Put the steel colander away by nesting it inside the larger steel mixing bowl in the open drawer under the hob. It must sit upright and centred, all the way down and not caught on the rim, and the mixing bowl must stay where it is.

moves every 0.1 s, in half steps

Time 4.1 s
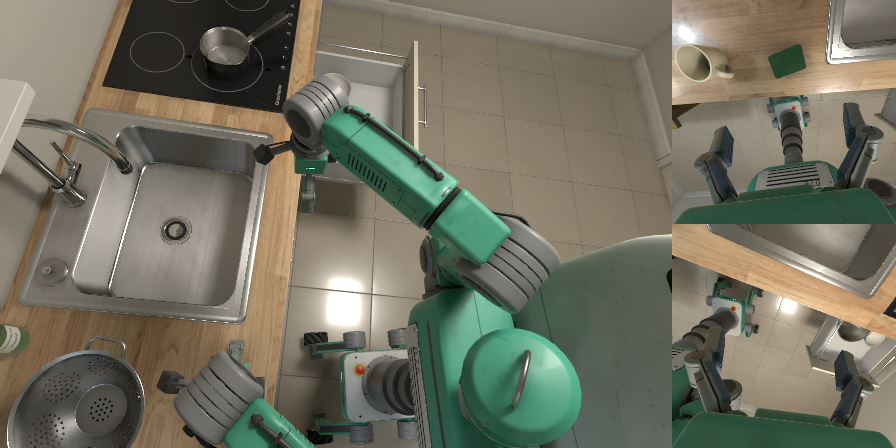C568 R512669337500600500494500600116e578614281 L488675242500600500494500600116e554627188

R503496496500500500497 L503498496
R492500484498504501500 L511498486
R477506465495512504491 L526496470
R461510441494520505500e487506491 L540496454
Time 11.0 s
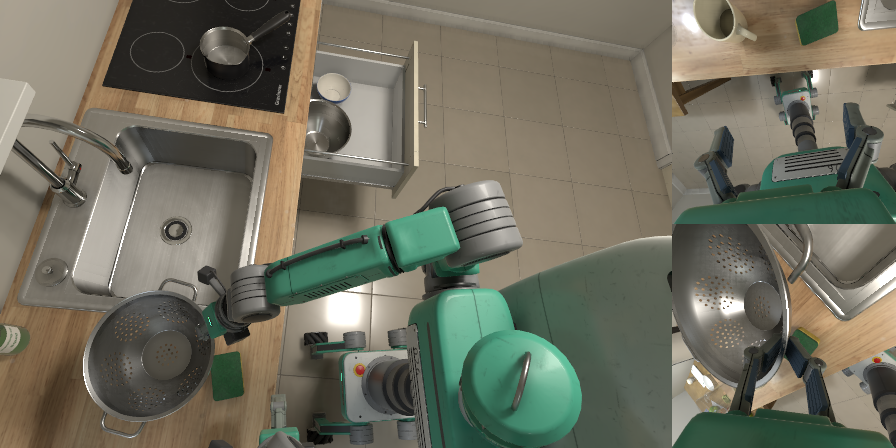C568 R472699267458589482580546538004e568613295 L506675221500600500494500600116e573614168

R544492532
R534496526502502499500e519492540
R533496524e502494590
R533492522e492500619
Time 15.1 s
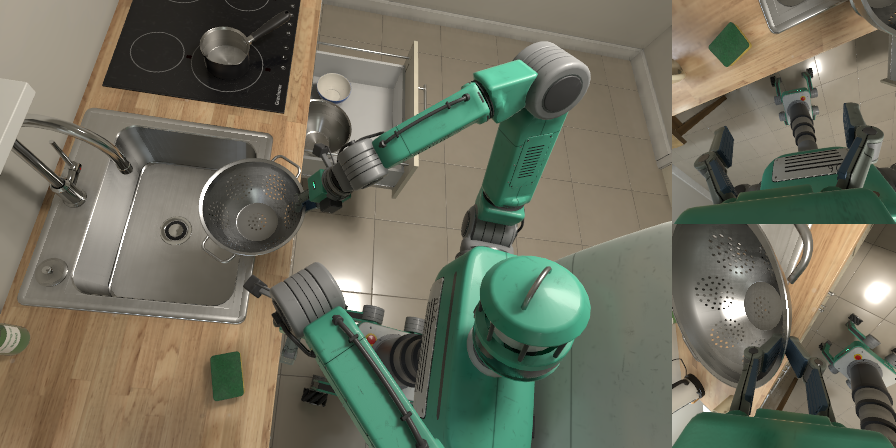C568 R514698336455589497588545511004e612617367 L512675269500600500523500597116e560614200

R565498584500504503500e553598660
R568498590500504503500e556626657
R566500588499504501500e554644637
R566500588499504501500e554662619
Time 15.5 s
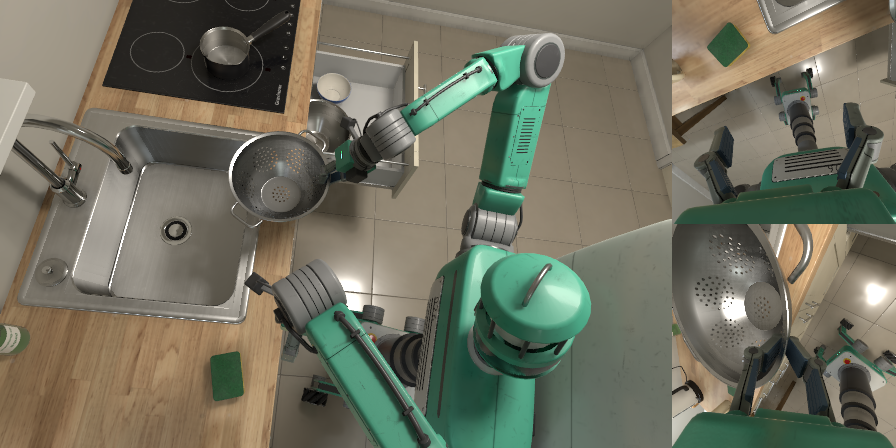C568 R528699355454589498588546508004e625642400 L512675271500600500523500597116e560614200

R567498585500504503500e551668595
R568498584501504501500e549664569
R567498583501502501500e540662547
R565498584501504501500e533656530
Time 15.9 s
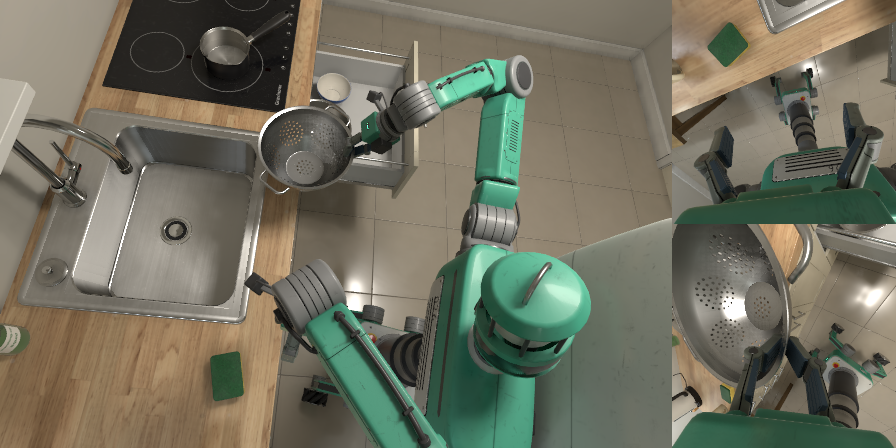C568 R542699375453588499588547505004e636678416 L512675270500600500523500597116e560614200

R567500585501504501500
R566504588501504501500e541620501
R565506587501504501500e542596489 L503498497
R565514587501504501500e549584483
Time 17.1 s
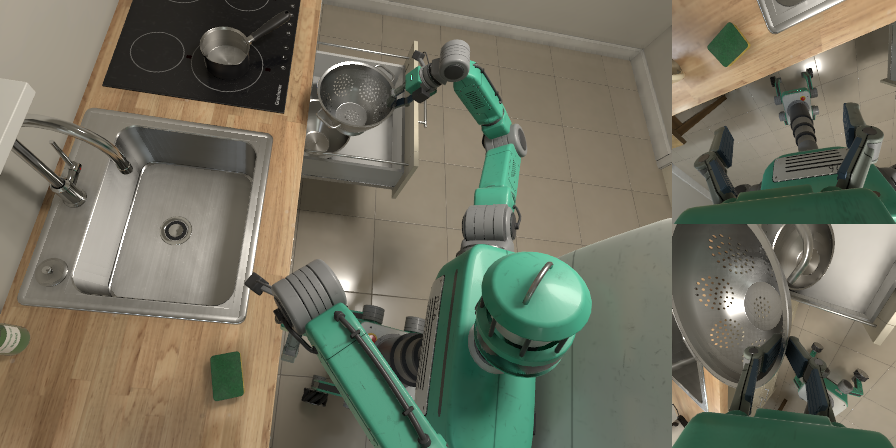C568 R577724431453588504588547495004e665727405 L512675270500600500523500597116e560614200

R527578565501502501500e523532474
R525580564501504501500e517530477
R522580563501504504500e514524479
R521580562501502504500e509520483
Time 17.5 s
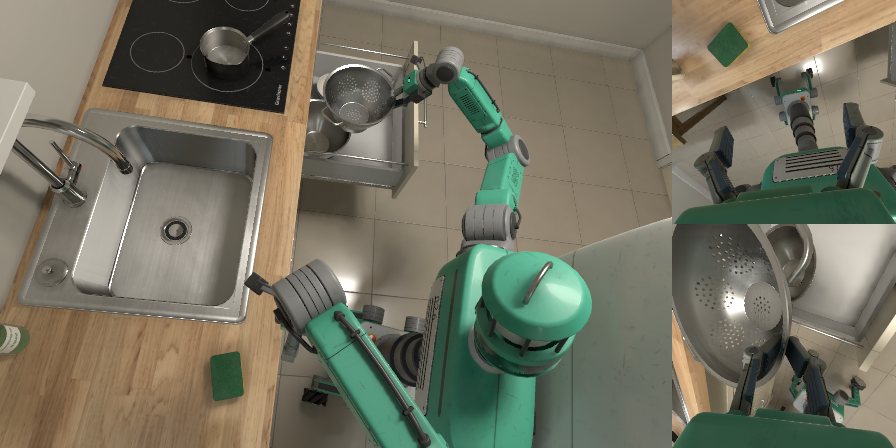C568 R582740444454588505588547493004e669733400 L512675270500600500523500597116e560614200

R518582559503502503500e502516490
R510586556503502503500e496514496
R502588552503502503500e489512502
R491590546e480512508
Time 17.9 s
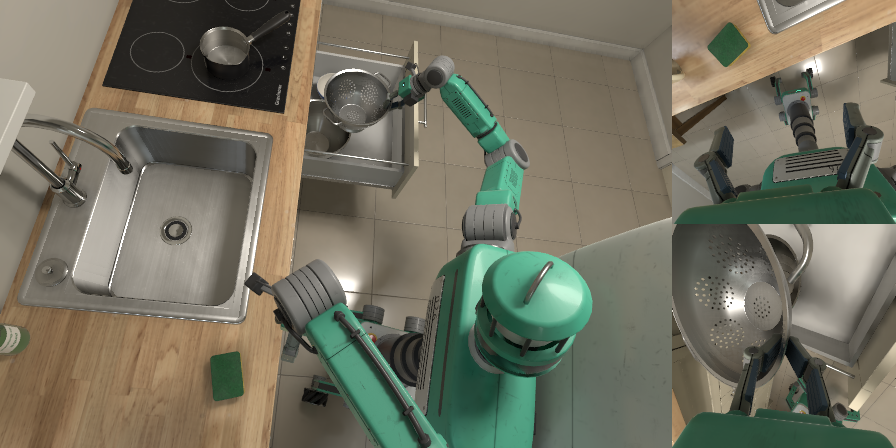C568 R585763459453588506588547491004e669736398 L512675270500600500523500597116e560614200

R482588540e473510511
R482572530e473510511
R485548519503500503500e477508510
R491520508
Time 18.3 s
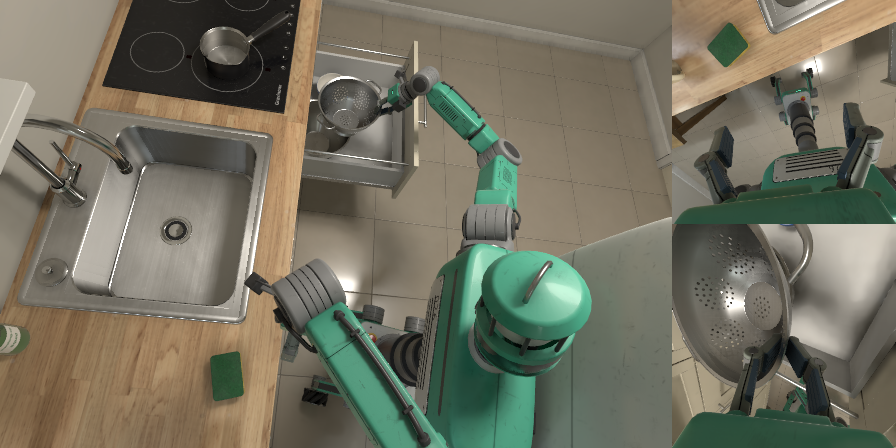C568 R581780466454588507588547491004e665738400 L512675271500600500523500597116e560614199

hold
R500492497
hold
hold
hold
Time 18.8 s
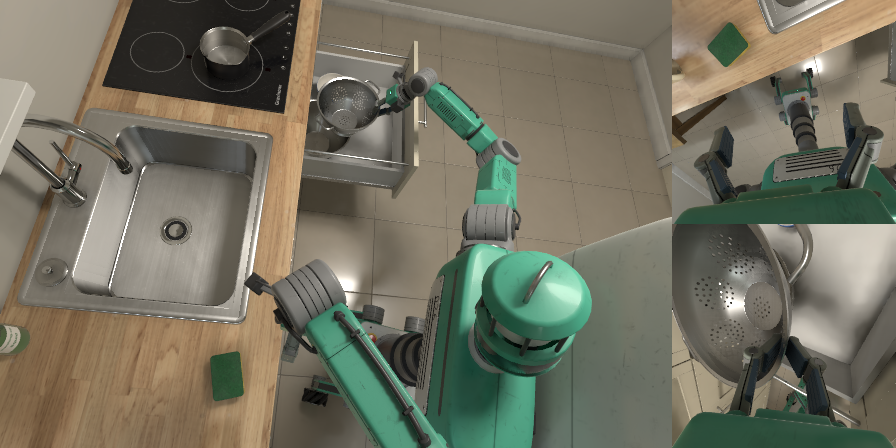C568 R581781466453588507588547491004e664738400 L512675270500600500523500597116e560614199

R499492499
R499490499
hold
hold
hold
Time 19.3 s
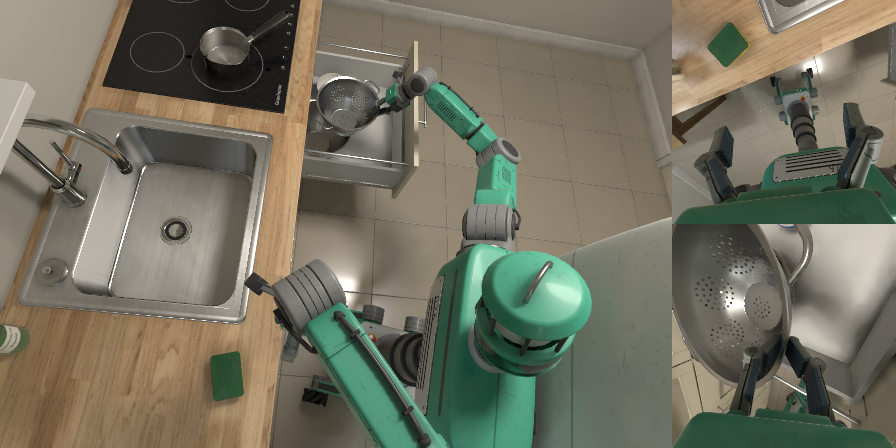C568 R580781466453588507588547491004e664738400 L512675270500600500523500597116e560614199

R501494499e500490506
Re508470512
Re511458515
Re509454516
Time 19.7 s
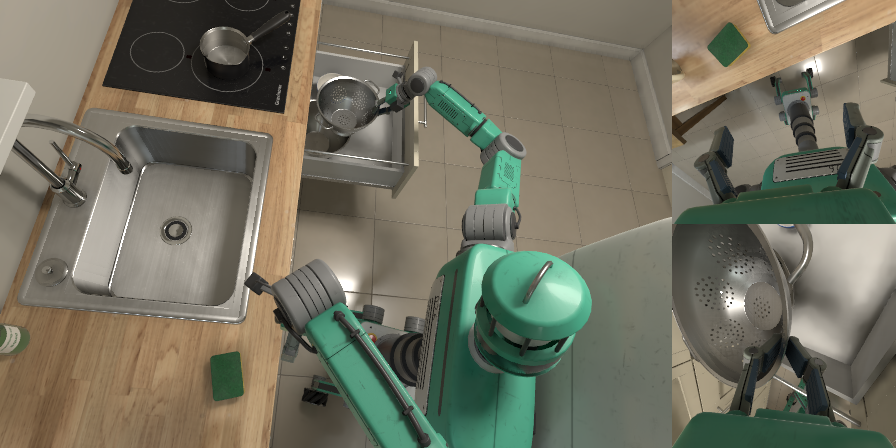C568 R580781467453588507588547491004e666732402 L512675270500600500523500597116e560614199

Re506454516
Re505456514
Re502456514
Re499458514
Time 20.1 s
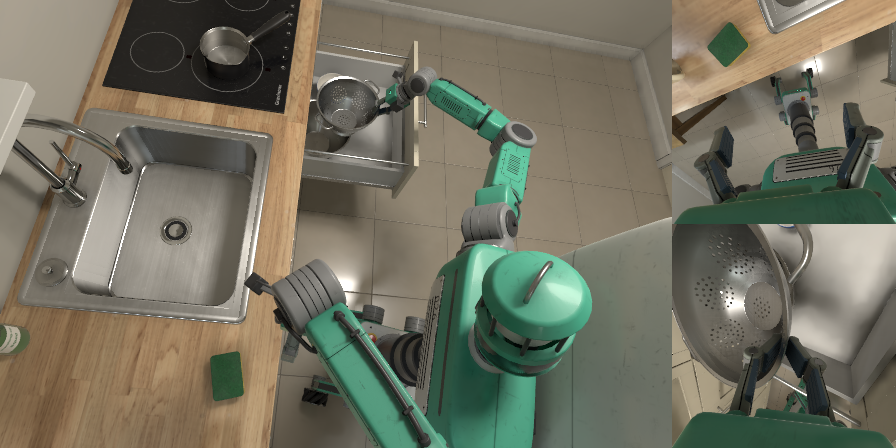C568 R580781467453588507588547491004e668722405 L512675270500600500523500597116e560614199

Re498460513
Re495462513
Re494466511
Re492468510
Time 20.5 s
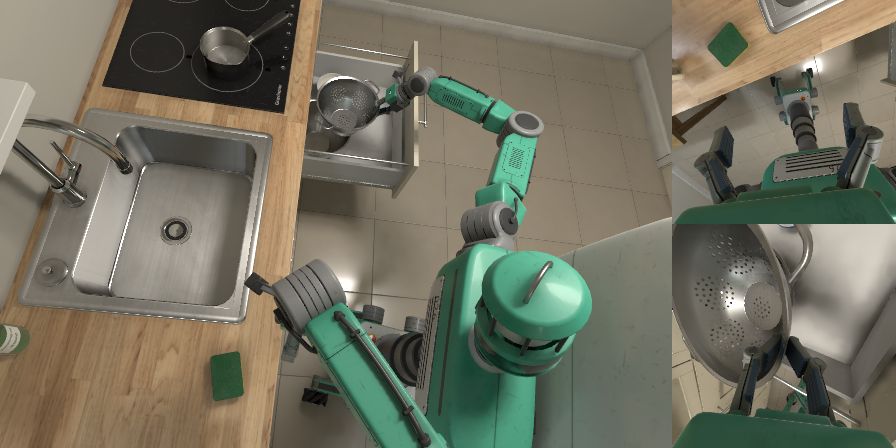C568 R580781467453588507588547491004e668713407 L512675270500600500523500597116e560614199

Re491466511
Re491466511
R492504497503500506500
R475518499504500513500
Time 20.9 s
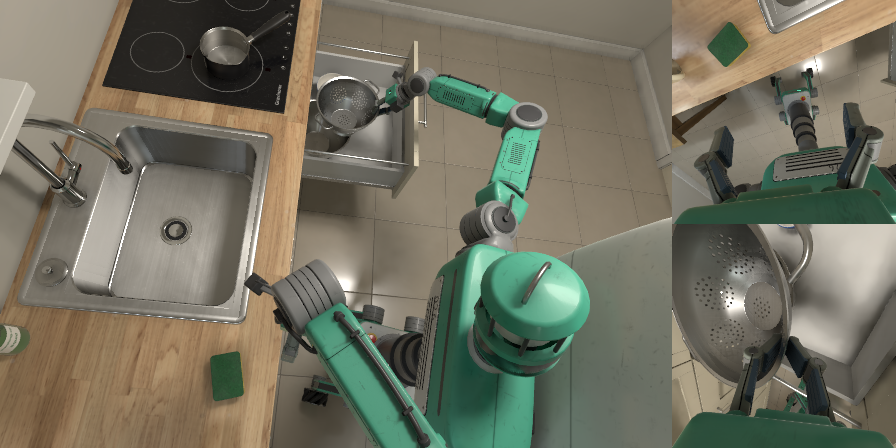C568 R580782467452588508587548492004e666707409 L512675270500600500523500597116e560615199

R464534502503500519500
R463544501503500519500
R467548500504502513500
R476552497
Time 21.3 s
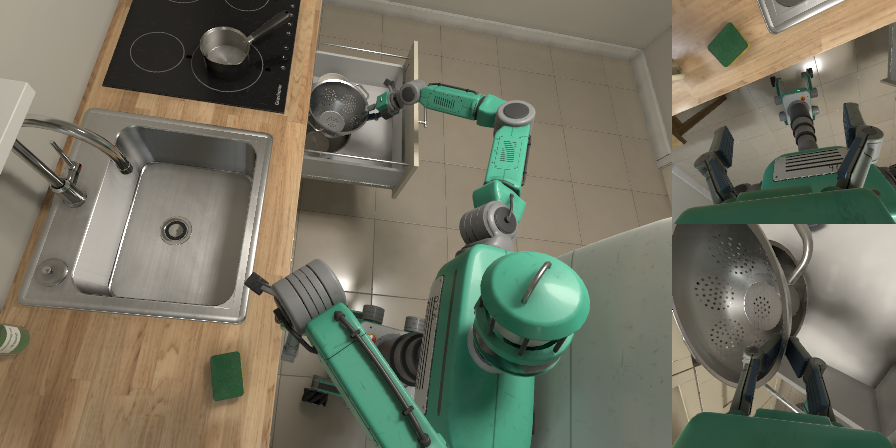C568 R571792467443582510581558492004e660709412 L512675270500600500523500597116e560614199

R473552497500500497500
R460550498499498490500e391470534
R452540503498500486500e361456537
R454534506499500484500e356466523
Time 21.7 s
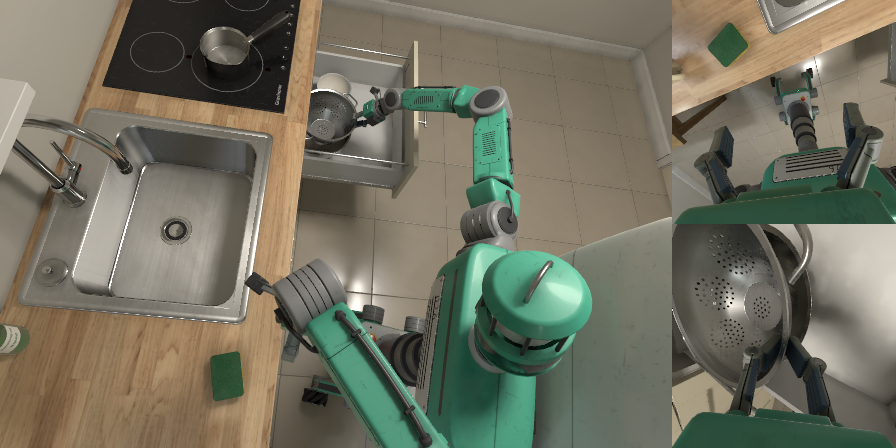C568 R563805468449585508585552491004e638703418 L512675271500600500523500597116e560614199

R467536500499500487500e386494509
R483538494500500494500e428518501
R496532493499500496500e458528498
R500522494499500493500e468524497
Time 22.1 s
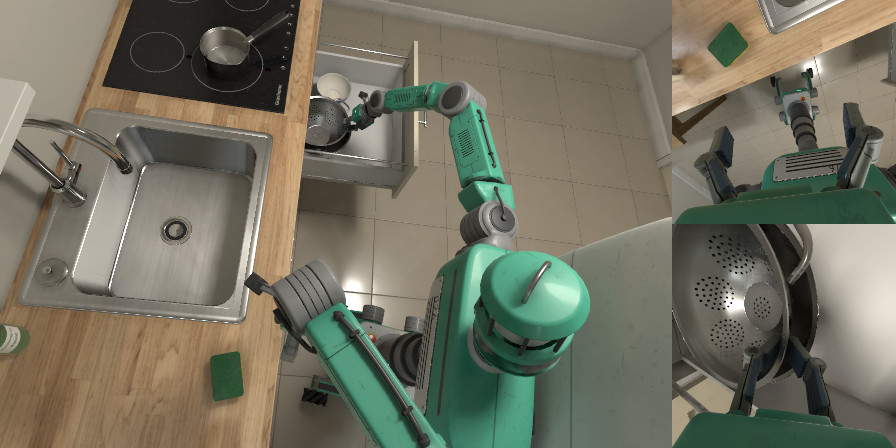C568 R558815469456590507589544491004e620704419 L512675270500600500523500597116e560614199

R500512494499500490500
R500504494498500489500
R503500497498500483500
R500500497498500483500
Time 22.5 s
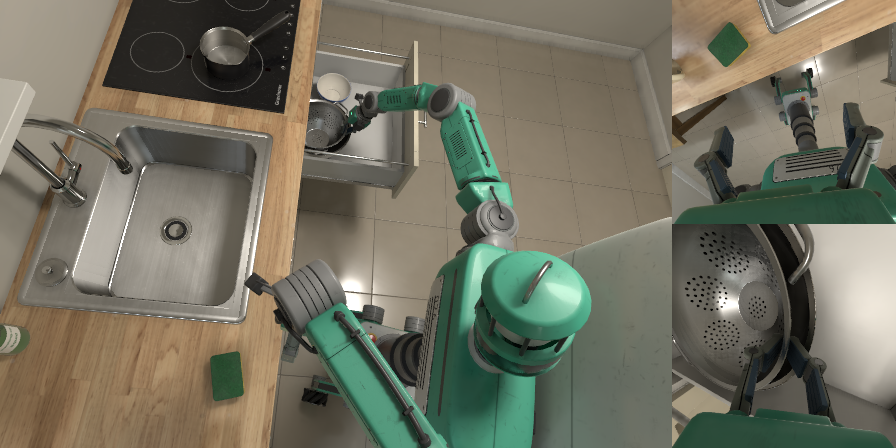C568 R558818469465594505593535490004e612705418 L512675270500600500523500597116e560613199

R497500497499500484500
R500502497499500484500
R500498497499500487500
hold
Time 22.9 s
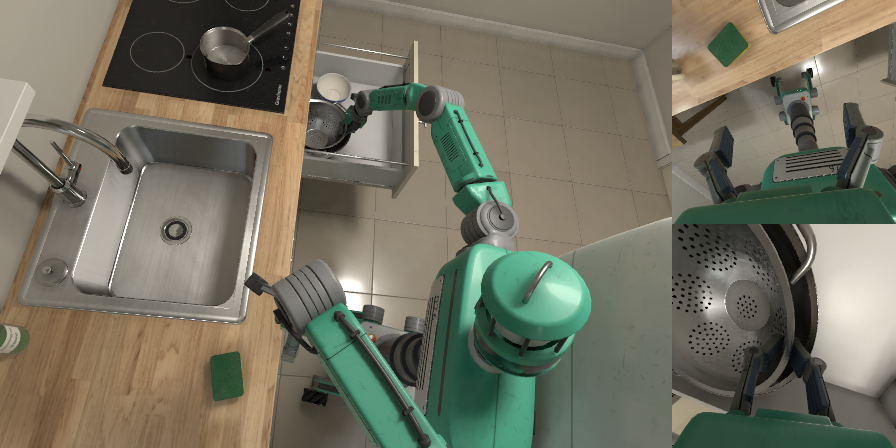C568 R557819469476597504596525490004e605705417 L512675270500600500523500597116e560613199

hold
R503494497500500500510
R503496497499500499508
hold
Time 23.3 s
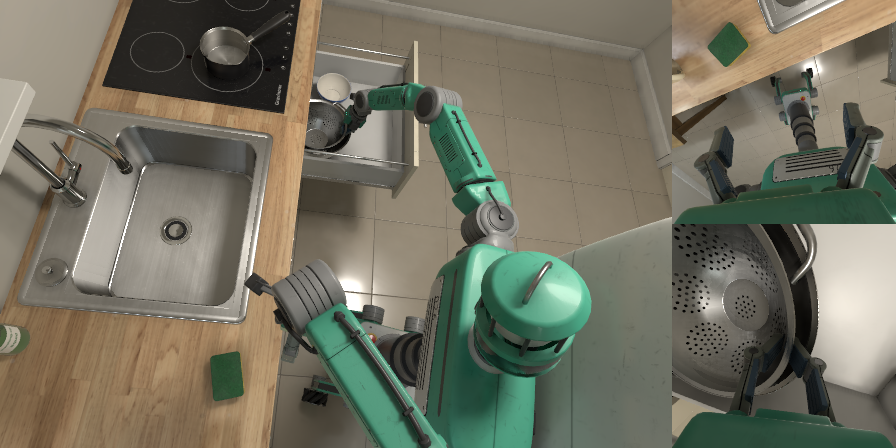C568 R557819469477597504597523490006e604706417 L512675270500600500523500597116e560613199

R502496496500500500500
hold
R506486495
R512472495
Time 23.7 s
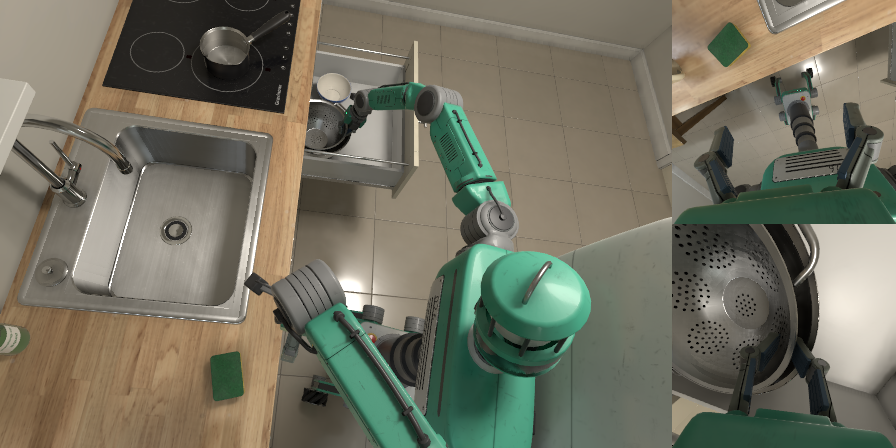C568 R558818469477597504597524490014e604705417 L512675270500600500523500597116e560613199

R516458494
R516452494500500500524
R514440495
R513424494
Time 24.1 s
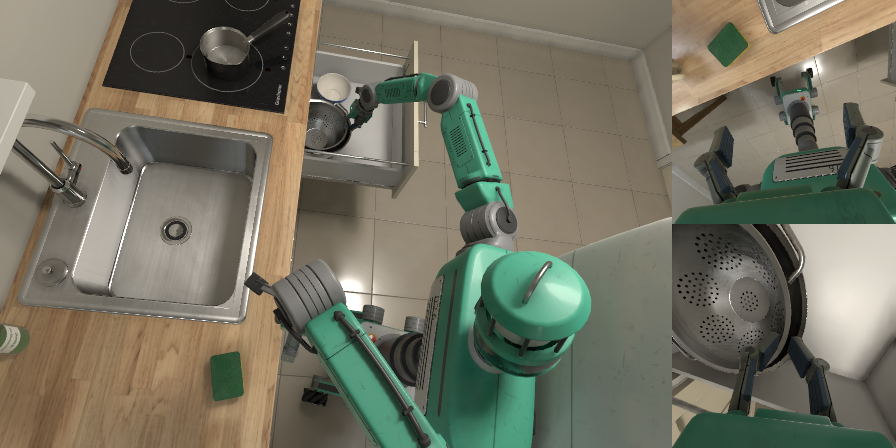C568 R561808468477597504597524490014e610696418 L512675270500600500523500597116e560613199

R512412492500500500540
R512406495499500499540
R509404495499500499540
R506402495499500499540e523442490
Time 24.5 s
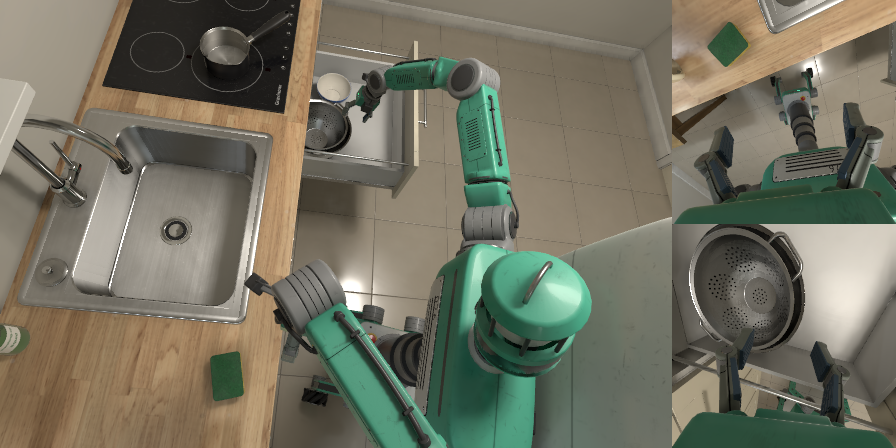C568 R563788467477597504597524490074e617681417 L512675270500600500523500597116e560613199

R506410497500500500540
R506428497500500500533
R504454496
R503478497
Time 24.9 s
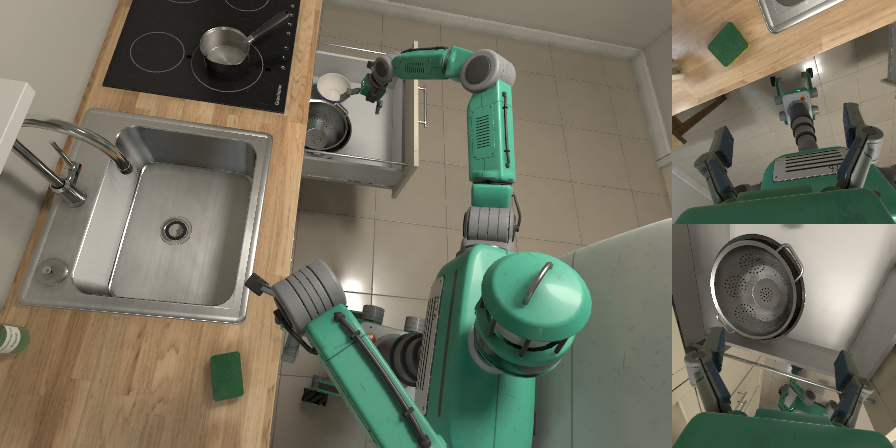C568 R564776467476597504597524489116e621670415 L512675270500600500523500597116e560614199

hold
hold
hold
hold
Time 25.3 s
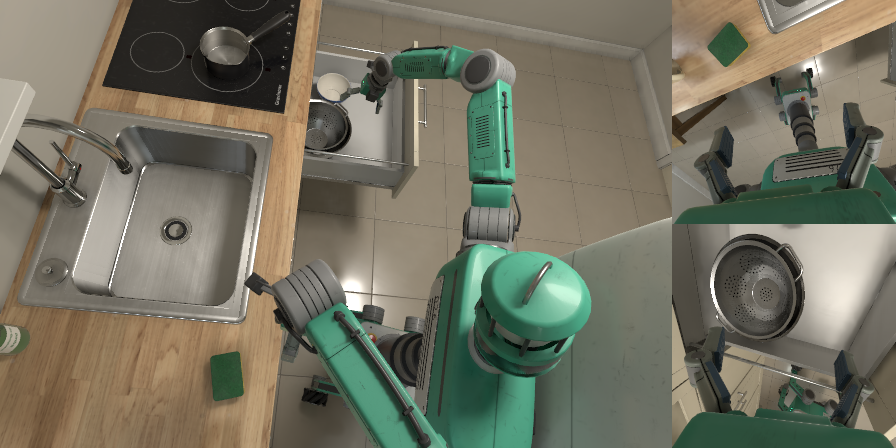C568 R564776467477597504597524489116e621670415 L512675270500600500523500597116e560614200

hold
hold
hold
hold
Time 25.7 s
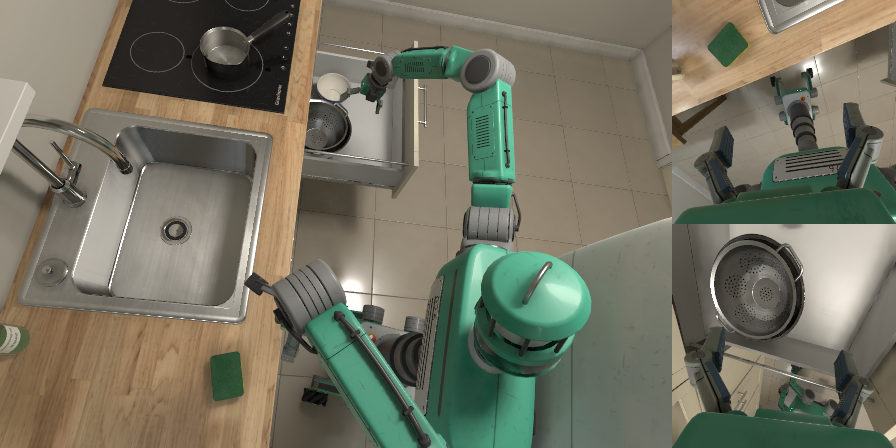C568 R564776467477597504597524489116e621670415 L512675270500600500523500597116e560614199

done
